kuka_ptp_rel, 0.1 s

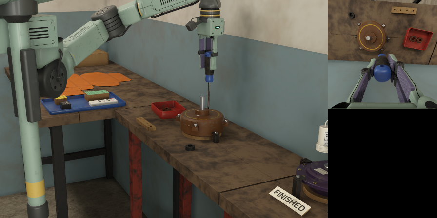R joints -22 108 73 82 74 108 134, 731 -195 1019, 2 -1 -100, 31 95 0, 31. Torso joints 603. Base. Camera -400 -1068 1282, 69 66 -28, 69 -72 0

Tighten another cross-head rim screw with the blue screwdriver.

PTP_REL {A1 0.05, A2 0.74, A3 0.85, A4 -0.28, A5 -0.71, A6 -0.51, A7 -9.89}
GRIP(21.7)
